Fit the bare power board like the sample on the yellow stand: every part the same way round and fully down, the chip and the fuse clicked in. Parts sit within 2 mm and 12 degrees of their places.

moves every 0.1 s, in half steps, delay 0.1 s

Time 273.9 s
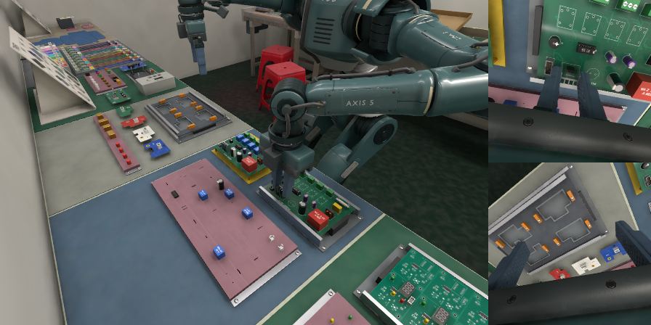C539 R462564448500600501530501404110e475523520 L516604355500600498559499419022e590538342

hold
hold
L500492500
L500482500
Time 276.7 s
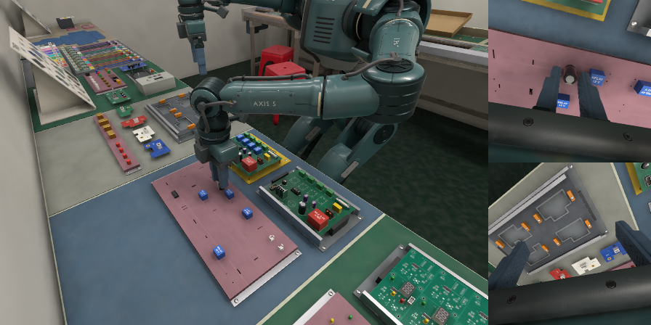C539 R462564448500600501530501404110e475523520 L481606365500600499559500419023e554542348

hold
L500500500500500500486
hold
hold
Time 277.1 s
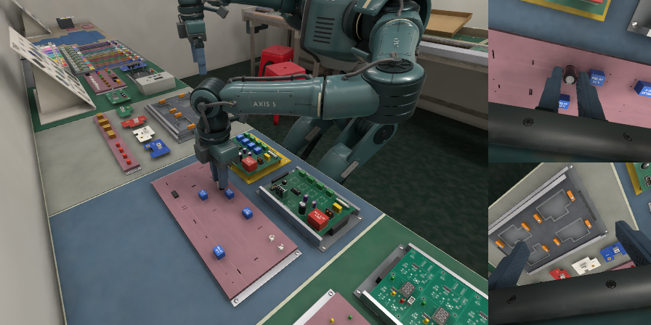C539 R462564448500600501530501404110e475523520 L481606365500600499559500419015e554543348

hold
L500498500
L500488500500500500493
L502474499500498500500
L509466496500488500500
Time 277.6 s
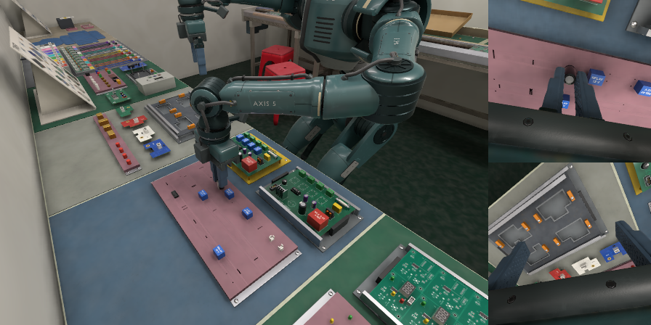C539 R462564448500600501530501404110e475523520 L481605365500600499559500419015e554542348

L523464490500474500500
L546466481500450500500
L567468472502426499500e565482476
L582474466502410499500e579480475
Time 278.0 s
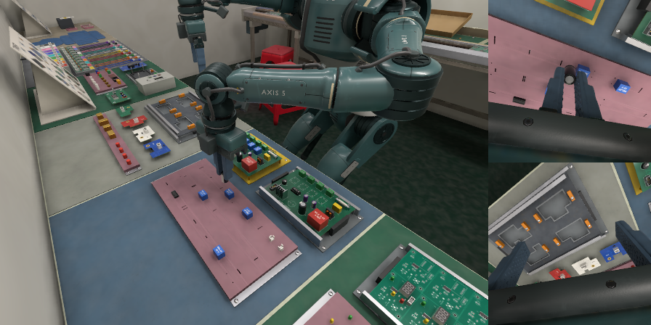C539 R462564448500600501530501404110e475523520 L487597362500600499579500438015e563539345

L588482464502404499500
L590490463499400498500
L590498463499400498500
L584502465499406498500
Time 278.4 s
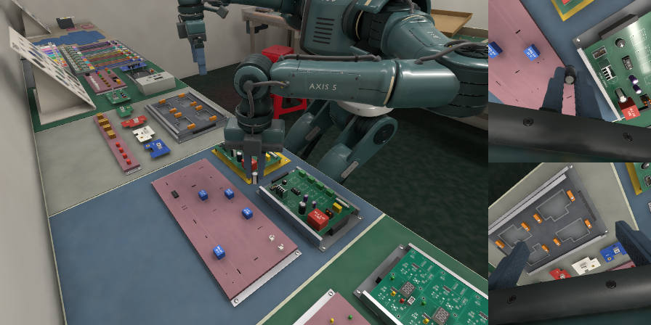C539 R462564448500600501530501404110e475523520 L506594355501600499600499504015e582537342

L574502469502416499500
L554508479502438499500
L535516486500460500500
L515524494499482498500
